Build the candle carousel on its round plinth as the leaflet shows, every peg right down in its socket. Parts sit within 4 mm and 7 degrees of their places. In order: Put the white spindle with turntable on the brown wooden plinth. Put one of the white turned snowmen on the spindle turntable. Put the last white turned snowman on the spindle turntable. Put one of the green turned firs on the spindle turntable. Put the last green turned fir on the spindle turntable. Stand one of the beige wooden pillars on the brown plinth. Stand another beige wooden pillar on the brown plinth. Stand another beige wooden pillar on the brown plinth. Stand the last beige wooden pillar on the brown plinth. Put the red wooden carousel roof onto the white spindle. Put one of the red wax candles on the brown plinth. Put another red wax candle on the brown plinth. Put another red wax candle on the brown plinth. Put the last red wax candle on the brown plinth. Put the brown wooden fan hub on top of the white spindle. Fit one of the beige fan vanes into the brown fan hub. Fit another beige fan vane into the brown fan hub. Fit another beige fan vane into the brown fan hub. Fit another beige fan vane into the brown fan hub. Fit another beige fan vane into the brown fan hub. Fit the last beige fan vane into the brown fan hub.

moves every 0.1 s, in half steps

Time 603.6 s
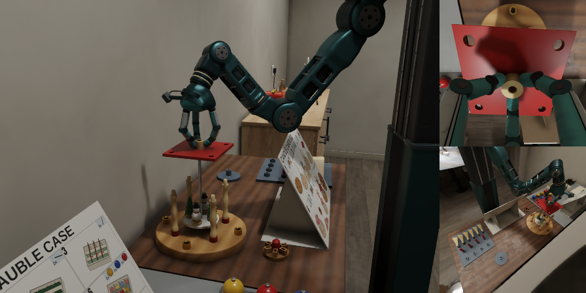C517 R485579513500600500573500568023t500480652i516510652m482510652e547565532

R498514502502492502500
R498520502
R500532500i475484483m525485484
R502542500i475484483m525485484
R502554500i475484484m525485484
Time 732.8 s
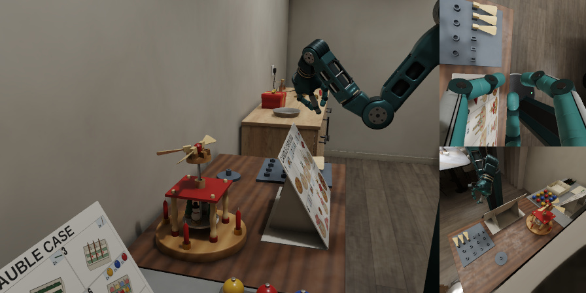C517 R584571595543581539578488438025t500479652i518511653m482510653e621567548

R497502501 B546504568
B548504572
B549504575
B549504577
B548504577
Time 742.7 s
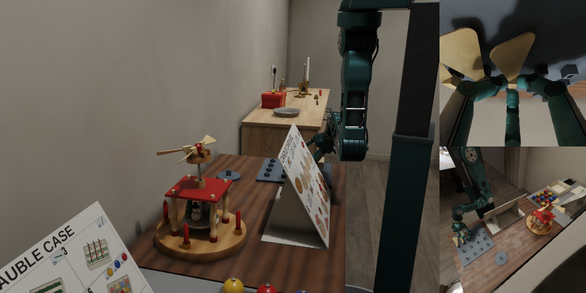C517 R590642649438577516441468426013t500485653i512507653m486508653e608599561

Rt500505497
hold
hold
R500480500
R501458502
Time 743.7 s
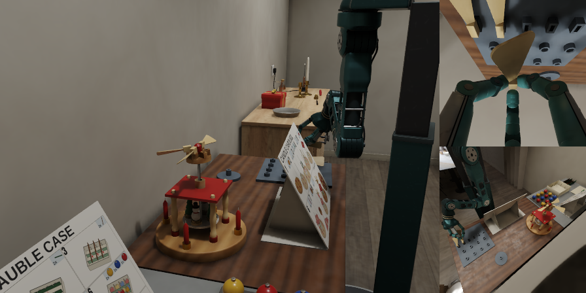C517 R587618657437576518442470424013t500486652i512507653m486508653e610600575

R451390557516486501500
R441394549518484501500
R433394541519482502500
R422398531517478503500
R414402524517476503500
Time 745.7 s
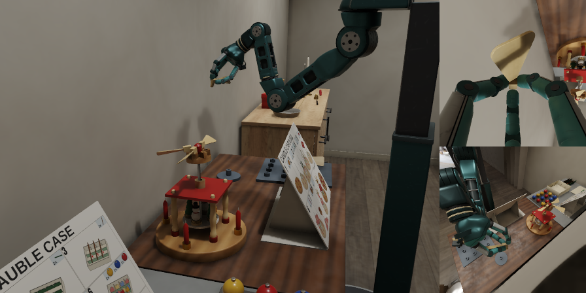C517 R496550632438572470539495408013t500486652i512507653m486508653e556568616

R428498390499458487500
R434500385499458487500
R442502382499458487500
R450506380499456487500
R455508378499456487500
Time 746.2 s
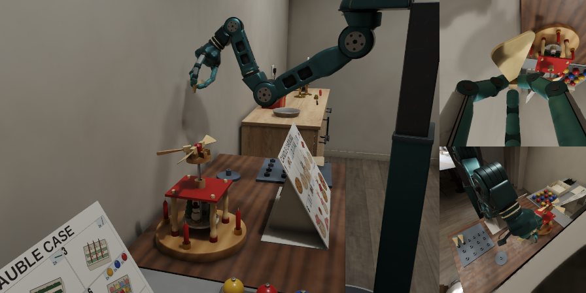C517 R479550602462578450569487429013t500486652i512507653m486508653e542559603

R462510374500456485500
R470510371500454485500
R478510369500452487500
R487512370499452487500
R493514369499452487500
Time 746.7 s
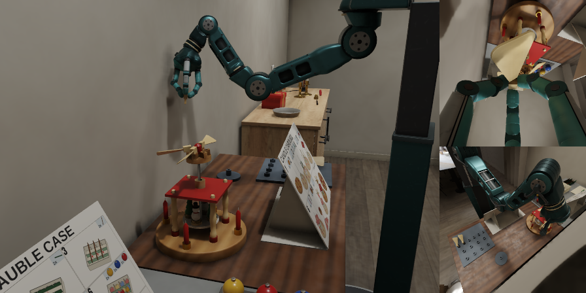C517 R472553568497581441590477463013t500486652i512507653m486508653e533551586

R499516368499452487500
R506518370499450487500
R514524371499450487500
R516534376498450490500
R517548389497456493500
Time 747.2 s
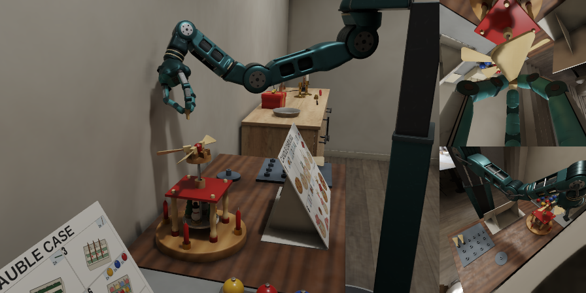C517 R475559535533578447593465505013t500486652i512507653m486508653e528541568

R515560418497468497500
R510568449496480500500
R503556479497490499500
R501538493
R500520500
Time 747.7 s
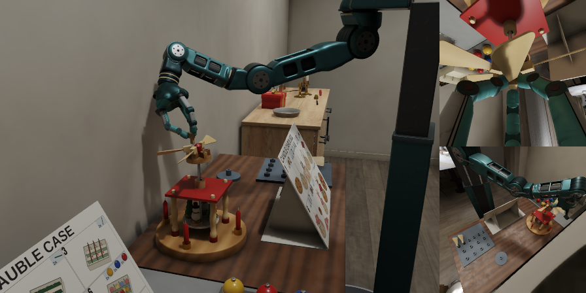C517 R478574519547576454588462527013t500486652i513507653m486508653e529542561

R500512500
hold
hold
hold
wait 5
R499504503497500499500
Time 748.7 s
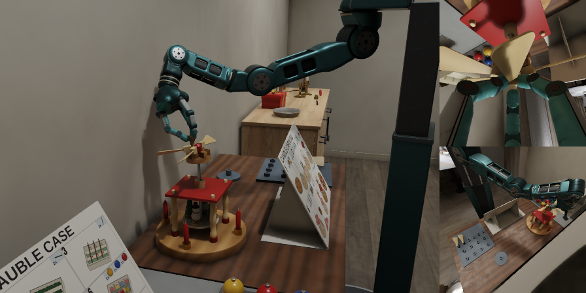C517 R478575519546576454589462526013t500486652i513507653m486508653e530543561

R499508503495498498500
R501512502
R501512502
R500508500
hold
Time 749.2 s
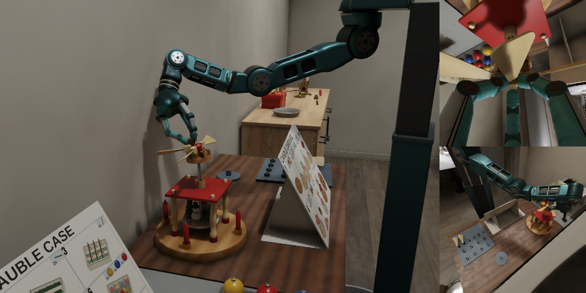C517 R478578519547574453588462528013t500486652i513507653m486508653e530543562

hold
hold
R502506499
R502514499
R502518499
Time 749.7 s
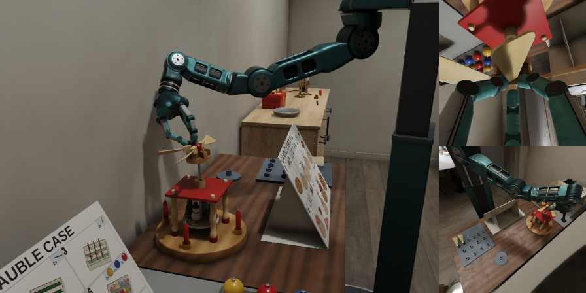C517 R478579519547574453588462528013t500486652i513507653m486508653e530544562

R501514502
R501508502
hold
hold
Rt500499500i499500500
Rt500499500
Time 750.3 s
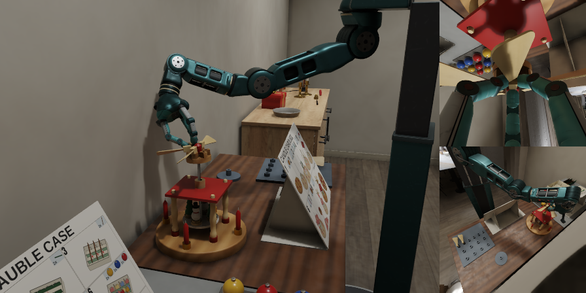C517 R478581519547574453588462528013t500486653i513507653m486508653e531545562

Ri501500500
Rm499501500
R500498500t500499500i502501500m498501500
Rt500498500i502501500m497502500
Rt500495500i505503500m495503500
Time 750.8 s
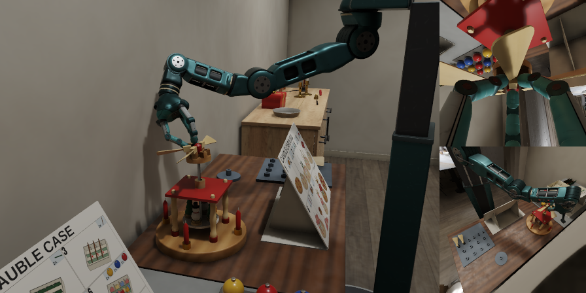C517 R478581519547574453588462528017t500484653i515508653m484509653e530545562

R500498500m497502500
Ri503501500m499501500
hold
hold
R500492500e500492500
R500478500e500480500
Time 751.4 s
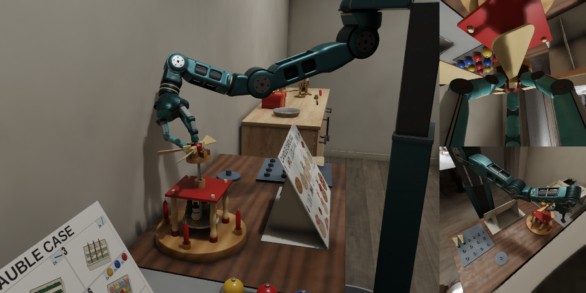C517 R478580519547574453588462528025t500480653i518511653m482510653e530544562

R500462500e500466500
R502450499e500458500
R502448499e500454500
R500452500e500454500
R500458500e500456500
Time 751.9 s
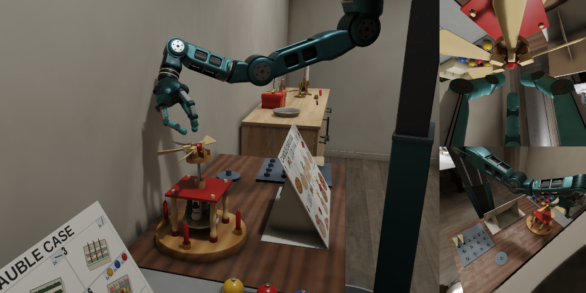C517 R479568519547574453588462528025t500479653i518511653m482510653e530534562

R500460500e500458500
R500458500e500458500
R500460500e500460500
R500460500e500460500
R501462502e500462500
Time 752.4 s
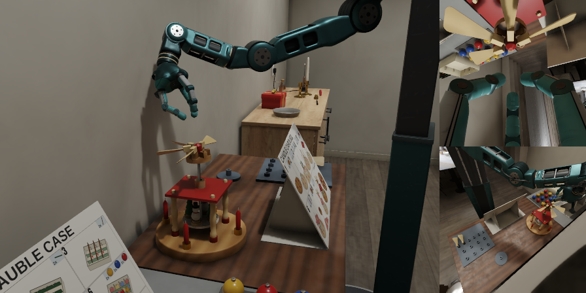C517 R478558519547574453588462528025t500479653i518511653m482510653e530523562

R501462502e500462500
R500472500e503464501
R500486500e502478499
hold
hold
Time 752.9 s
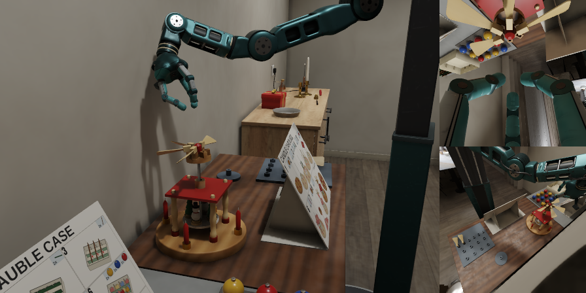C517 R479552519547574453588462528025t500479653i518511653m482510653e531517562

hold
hold
R501482502
R502462504500502500500
R503438516499506498500
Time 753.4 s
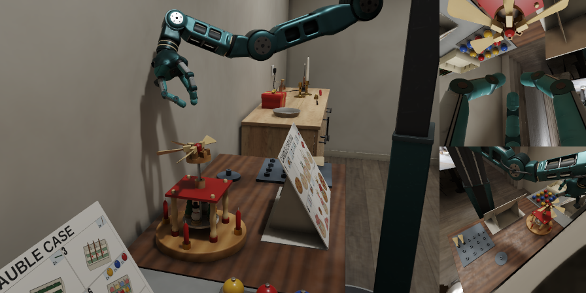C517 R479549520547574452588462528025t500479653i518511653m482510653e530516562

R503426536500514496500
R504438571500528491500
R506464600498542486500
R507498618495550480500
R507520622494554481500
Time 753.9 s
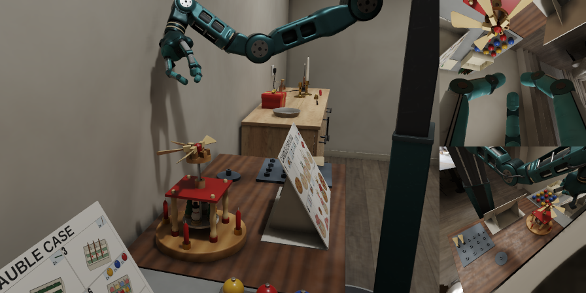C517 R479536535539571442590456507025t500479653i518511653m482510653e531520574

R511534620494554481500
R513538615494554481500
R517540613491556480500
R520542612489556481500
R525544612489556481500
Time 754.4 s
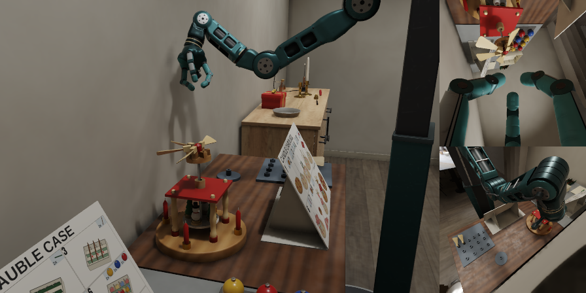C517 R482546568513560421571439466025t500479653i518511653m482510653e542535593

R528544610490556483500
R532544609488556483500
R536544607486556484500
R541542604485558482500
R545542603485558482500
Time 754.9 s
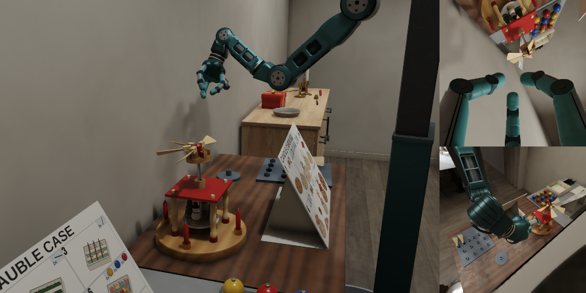C517 R489557596479551417537425445025t500479653i518511653m482510653e558547605

R548542601485558482500
R550542600484558485500
R556542598483558486500
R558542594483558486500
R564542592483558486500
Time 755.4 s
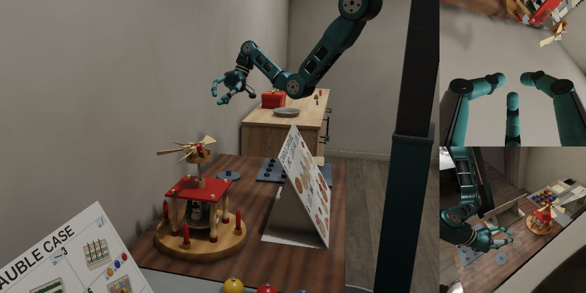C517 R500567620447545428500415447025t500479653i518511653m482510653e575556611

R567542588483558486500
R571542584481556487500
R574544581479556488500
R579544576479556488500
R581544571479556488500
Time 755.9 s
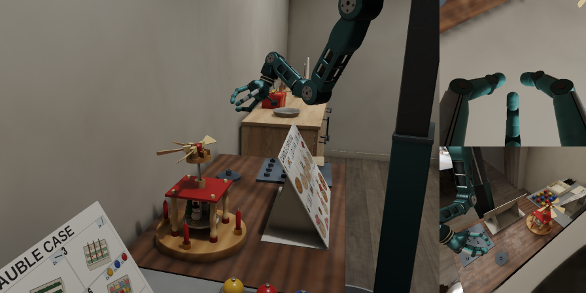C517 R519579645420542458466410475025t500479653i518511653m482510653e590561611

R585546567479556488500
R587548561480554489500
R591550555480554489500
R593550550477554488500
R594552543475554489500
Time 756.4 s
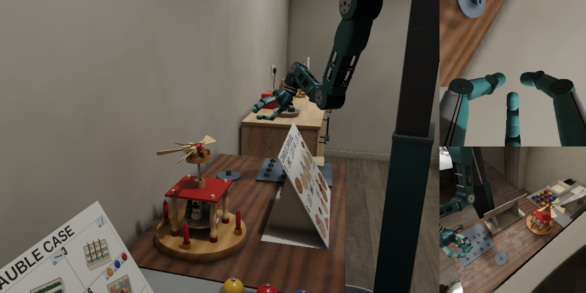C517 R542592662412546492453412513025t500479653i518511653m482510653e601565607

R596554537476552491500
R597558530476550491500
R599558523474550492500
R596562513472550491500
R595566505470548492500
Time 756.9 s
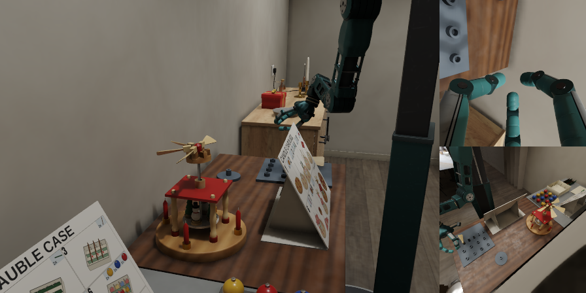C517 R568607670418554520462424552025t500479653i518511653m482510653e609567602

R592570495470546492500
R590574485468544493500
R579576475467538495500
R565574468467532495500
R545568464471520498500
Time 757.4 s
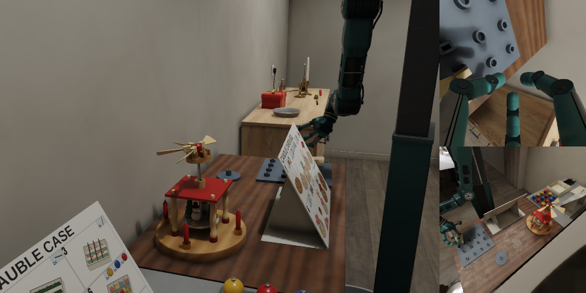C517 R589626666431565530484445582025t500479653i518511653m482510653e614568599

R525556464474510501500
R511540471481504502500
R502524481487500500500
R499512489
R499506494
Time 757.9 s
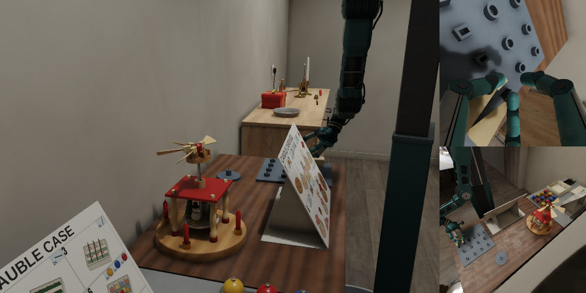C517 R593636660431569523488458590025t500479653i518511653m482510653e616567601

hold
hold
hold
R500512500
R500524500498500501500
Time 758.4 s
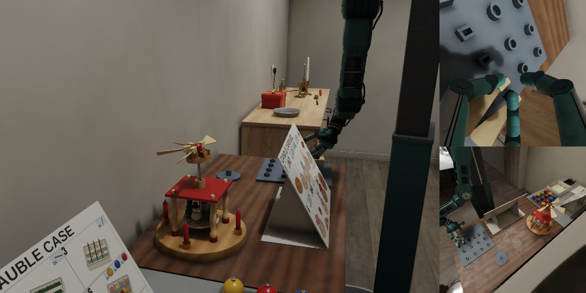C517 R593638659432569523487458590025t500479653i518511653m482510653e616567601

R500528500
R500522500500502500500
R500514500
hold
hold
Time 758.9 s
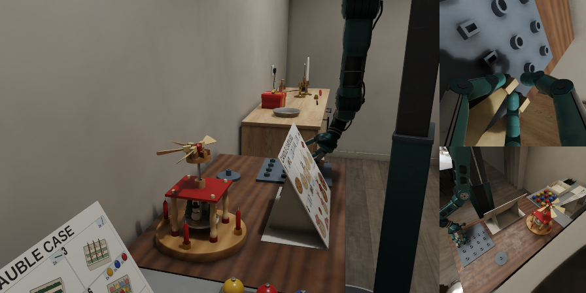C517 R593642659431569523488458590025t500479653i518511653m482510653e617566604

hold
Rt500507500i495497499m505497500
hold
Rt500505500m505497500
Ri499499500
Rt500502499m503498499
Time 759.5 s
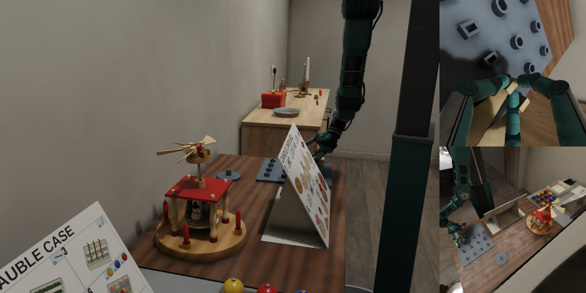C517 R593642659432569523488458590014t500485653i514508652m486508653e617566604

Rt500503498m504497498
Rt500504498m506497498
Rt500504498m506496497
Rm507496497
hold
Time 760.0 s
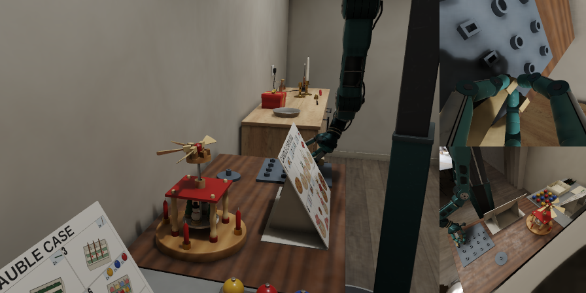C517 R593642659432569523488458590013t500486652i514508652m488507653e617566604

hold
R500484500
R498468501500498500500
R481458511504494498500
R459454521509488496500
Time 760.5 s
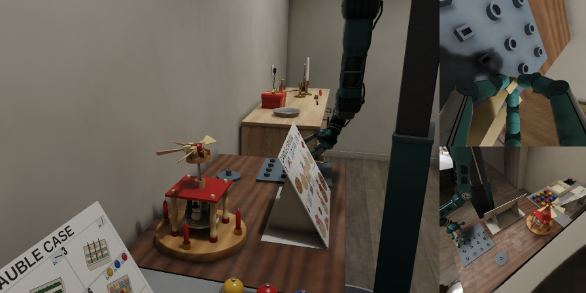C517 R593638660432569523487458590013t500485652i514508652m488507653e616567602

R432450529515484493500
R412450529517482494500
R402450525517480494500
R397450516515480495500
R395450506514482498500
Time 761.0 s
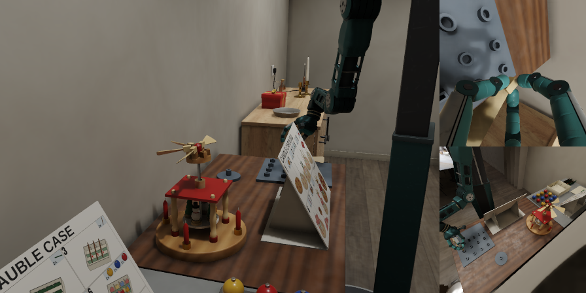C517 R573625666432571521471448581013t500485652i514508652m488507653e608567602

R395452497513484500500
R396452488513486500500
R397452481512486501500
R398454474510488502500
R400456469510488502500
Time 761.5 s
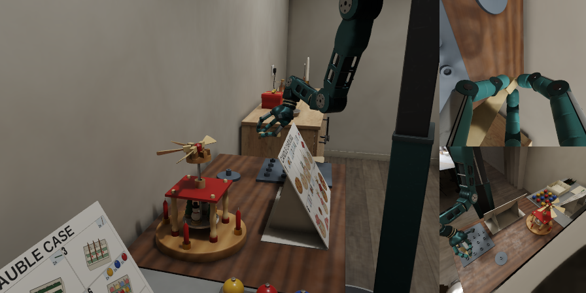C517 R543611662430569520460440569013t500485652i514508652m488507653e599567602

R402456459508490503500
R405456451506490504500
R409458445504490505500
R412458441504492505500
R416460435502492505500
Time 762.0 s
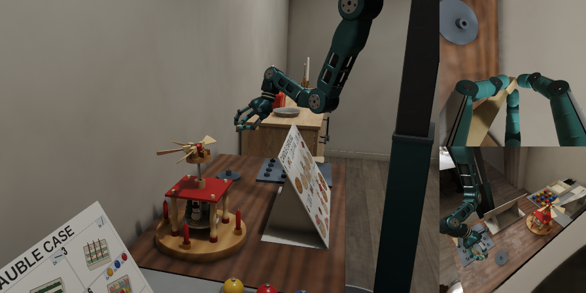C517 R518600650427566518456435562013t500485652i514508652m488507653e591566599

R419460429502492505500
R424460425501494506500
R427462421500494504500
R432464414498494505500
R437464410495494504500
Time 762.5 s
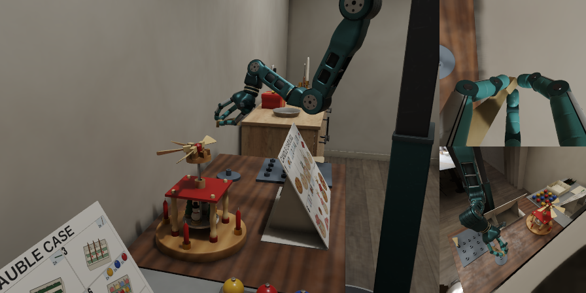C517 R499590629424563515456433559013t500485652i514508652m488507653e584566594

R442464408495496504500
R446464406495496504500
R453468401493496503500
R458468398492496501500
R463470396492496501500
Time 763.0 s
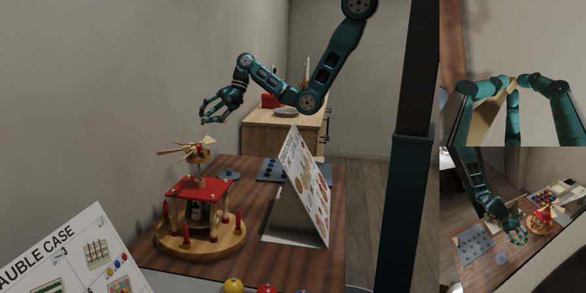C517 R486581604422562509455435561013t500485652i514508652m488507653e577564588

R469470393489496501500
R475472393489498501500
R479472391488498499500
R486476388488498497500
R491478388488498497500
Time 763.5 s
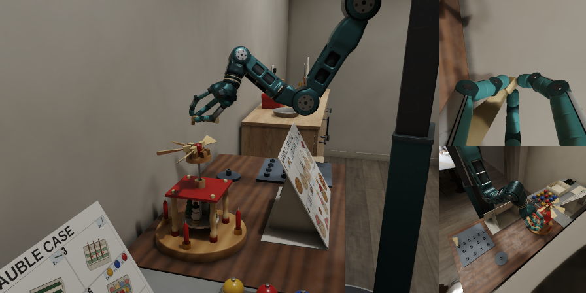C517 R480574575423563502454441566013t500485652i514508652m488507653e571563579

R498478389487500495500
R504480388488500492500
R510482388488500492500
R515484388487500491500
R519488388486500489500
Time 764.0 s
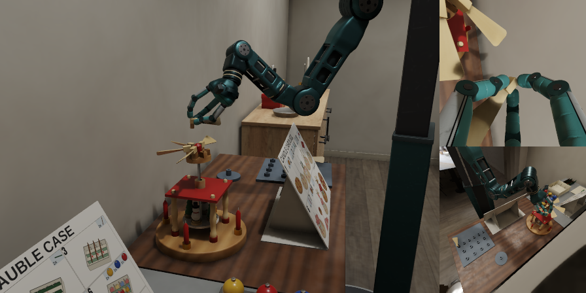C517 R481570549426567497452450572013t500485652i514508652m488507653e568561569

R524490388486500489500
R527496395488500488500
R531502404490500487500
R531512422490500487500
R525516440493500490500
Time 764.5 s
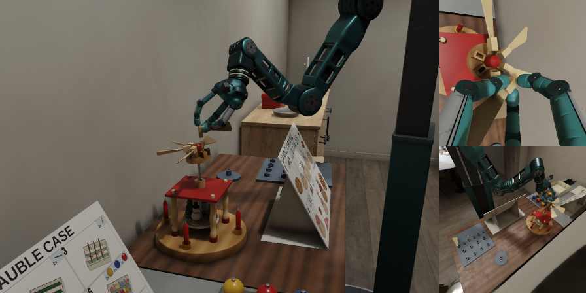C517 R489569520435575490447465577013t500485652i514508652m488507653e567559559

R517520464497500493500
R508520483498500496500
R503516497
R502508499
hold
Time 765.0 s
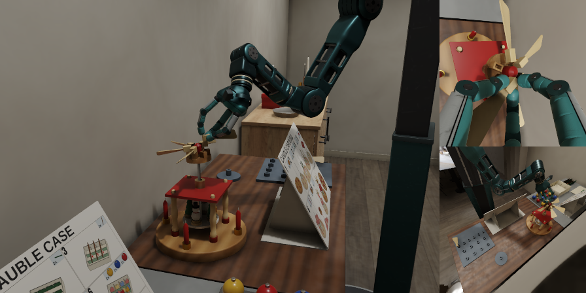C517 R491574515437577489446468578013t500485652i514508652m488507653e569559557

hold
R500500500
hold
R500502500
R503506501496504500500
R504510500494508501500
R504512500496508502500
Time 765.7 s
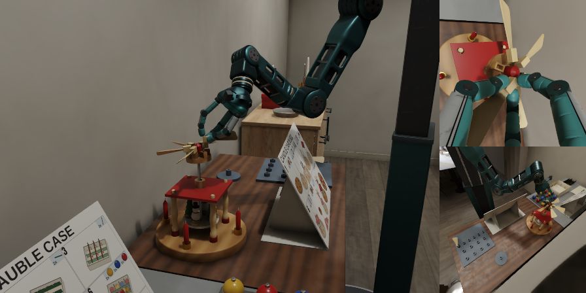C517 R492575515437577489448470580013t500485652i514508652m488507653e570560558

R502512499
R500510500
hold
hold
hold
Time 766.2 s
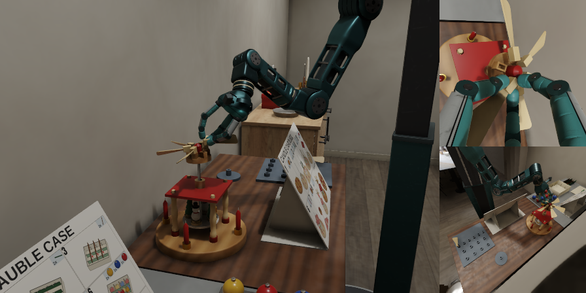C517 R492577515436576489450469581013t500485652i514508652m488507653e572561558

R503506501
R503512501
R502516499
R500514500
R500508500
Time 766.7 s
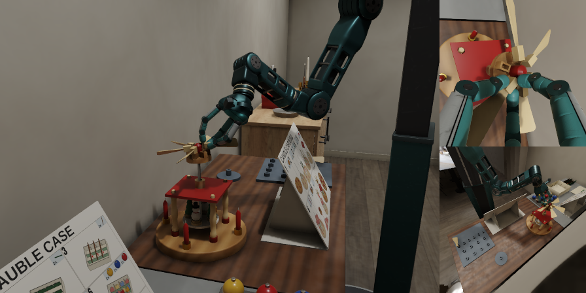C517 R492580515436576489450469581013t500485652i514508652m488507653e573562559

hold
hold
Rt500501500m499500500
Rt500501500m501500500
Rt500499500i501501500m499500500
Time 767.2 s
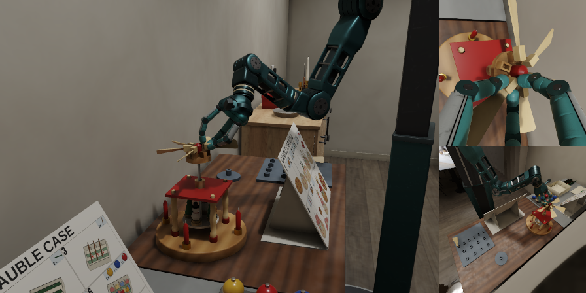C517 R492580515436576489450469581014t500485653i514508652m487507653e573562559

Rt500498500i502501500m499500500
R500498500t500497499i503502500m498501499
R500494500t500497500i503502500m498501500
R498478501t500496500m495503500
R495462509m496502500
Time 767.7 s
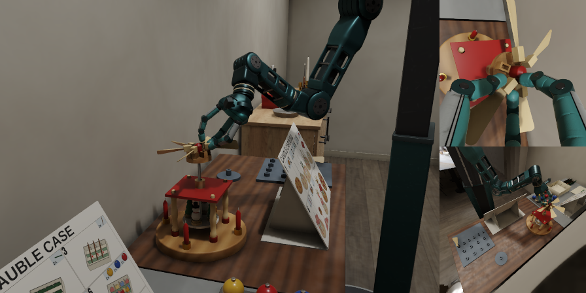C517 R492578515436576489450469581021t500481653i517510652m485509653e572562558

R484460542503502503500
R471470581507506506500
R465486611510508507500
R463498622512508508500
R470510628514506507500
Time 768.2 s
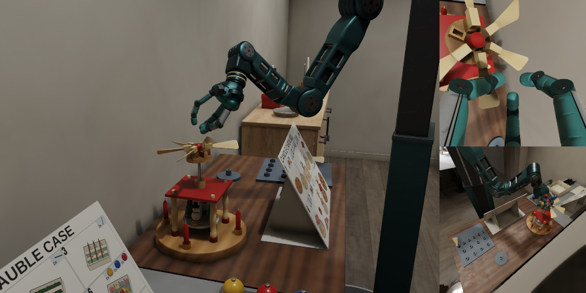C517 R486572533433574495454464581025t500479653i518510652m482510653e568561565

R477516629515506504500
R485520630514508502500
R491522629512508503500
R499524628512508501500
R505526627512508501500
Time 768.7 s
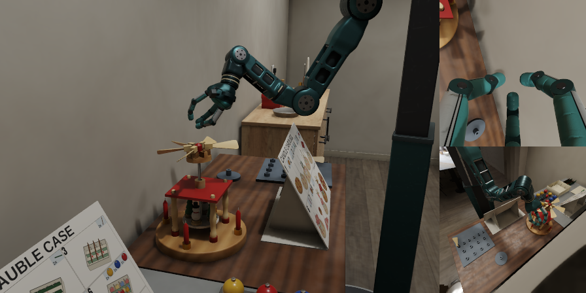C517 R481577570431571509460452578025t500479653i518510652m482510653e570562576

R512528628511508499500
R521530627511506499500
R528530624510506498500
R533532621510508498500
R541534620509508496500
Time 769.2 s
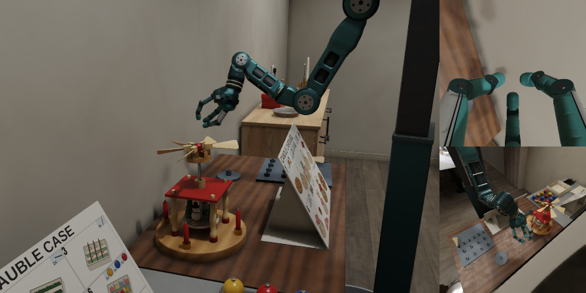C517 R486585603432571519464446576025t500479653i518510652m482510653e575564586

R547536617509506496500
R554536614506506495500
R561536610505508496500
R570536605505508496500
R575540602504506494500
